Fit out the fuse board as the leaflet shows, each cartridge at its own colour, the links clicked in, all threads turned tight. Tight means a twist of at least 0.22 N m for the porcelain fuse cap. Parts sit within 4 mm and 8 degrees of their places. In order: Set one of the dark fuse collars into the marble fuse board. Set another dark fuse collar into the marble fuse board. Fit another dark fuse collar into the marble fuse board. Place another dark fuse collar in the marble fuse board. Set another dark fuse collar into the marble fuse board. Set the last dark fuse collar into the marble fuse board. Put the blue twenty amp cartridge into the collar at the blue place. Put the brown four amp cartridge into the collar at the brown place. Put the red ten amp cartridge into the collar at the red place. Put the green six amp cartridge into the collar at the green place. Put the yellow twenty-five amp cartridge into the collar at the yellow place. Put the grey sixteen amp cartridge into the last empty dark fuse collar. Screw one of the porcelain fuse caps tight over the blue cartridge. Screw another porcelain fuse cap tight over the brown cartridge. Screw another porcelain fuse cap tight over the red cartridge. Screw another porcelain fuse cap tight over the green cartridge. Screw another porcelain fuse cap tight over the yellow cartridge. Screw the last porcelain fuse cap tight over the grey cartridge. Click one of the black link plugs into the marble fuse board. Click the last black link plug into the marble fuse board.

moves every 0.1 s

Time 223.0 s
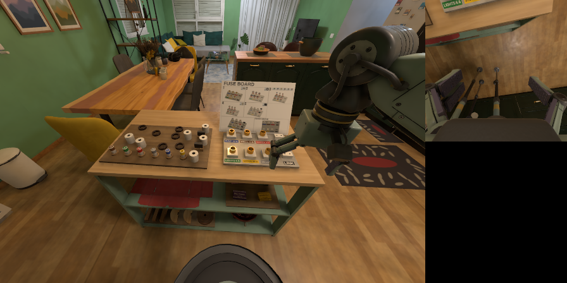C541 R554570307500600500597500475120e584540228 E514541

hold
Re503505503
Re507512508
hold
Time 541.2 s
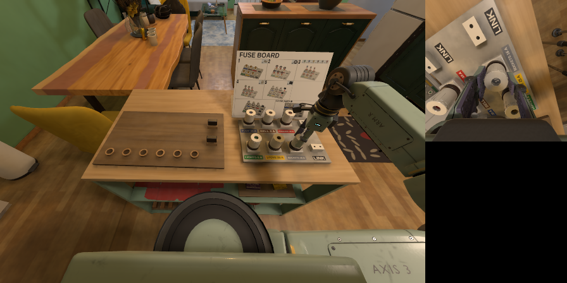C553 R587610337500600500441500419041e589557247 E501553

R500500500500562500500
R500500500500561500500
R500500499500561500500
R500500499500562500500
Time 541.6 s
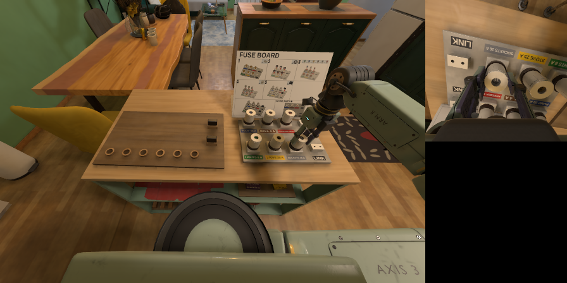C553 R587610337500600500402500482041e587552246 E501553

R500500499500562500500
R500500500500562500500
R500500500500562500500
R500500500500561501500
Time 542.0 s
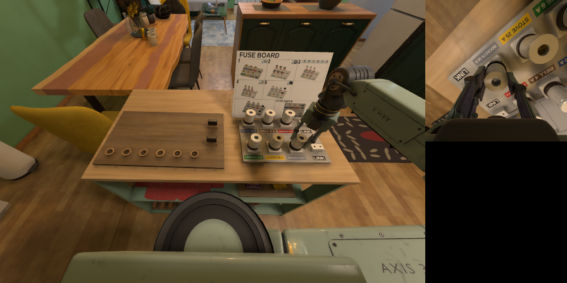C553 R587610337500600500432500573041e586546246 E501553

R500500500500563501500e499496500
R499500500500562500500e501502500
R499500500500563500500
R499500500500561500500e501503500
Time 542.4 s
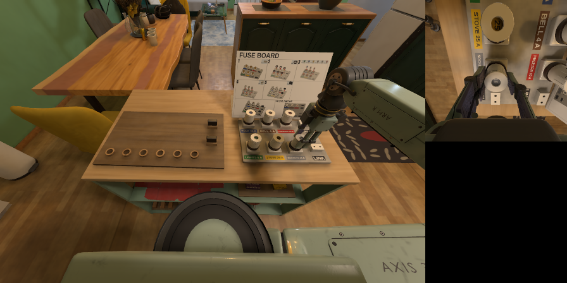C553 R586610337500600500501500600041e585544246 E501553

R501500500500562500500
R500501499500553501505e499497500
R499501500500541501504
R499501500500529500500
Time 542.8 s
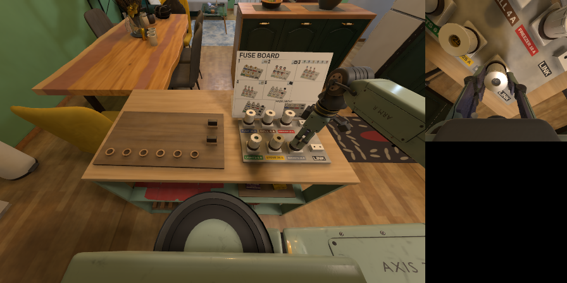C553 R587610336500600500571500570042e585543246 E501553

R499500500500519500500
R499500500500510500500
hold
R499500501500502501500
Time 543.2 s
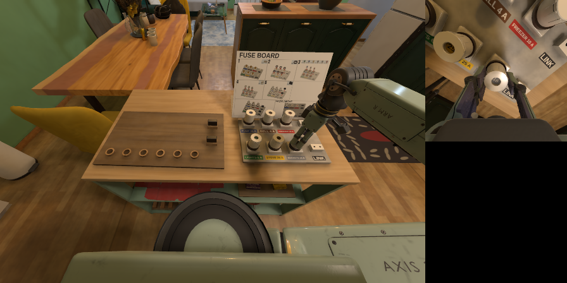C553 R587610336501600500579500562041e584541246 E501553

hold
hold
hold
R499500501500512500500
R499500501500523500500
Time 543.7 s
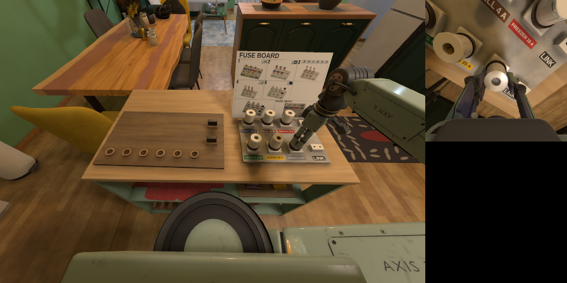C553 R587610336500600500582500557041e584541246 E501553

R499500501500524500500
R500500500500518500500
R500500499500510500500
hold
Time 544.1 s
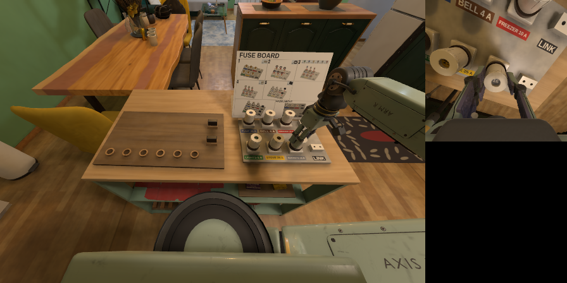C553 R587610337500600500593500536041e583539247 E501553

hold
R499500499500501500515
hold
R500500500
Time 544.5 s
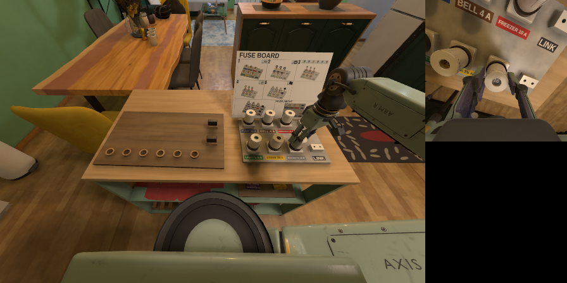C553 R587610336500600500594500535048e583538247 E501553

hold
hold
hold
R500492500e504509498
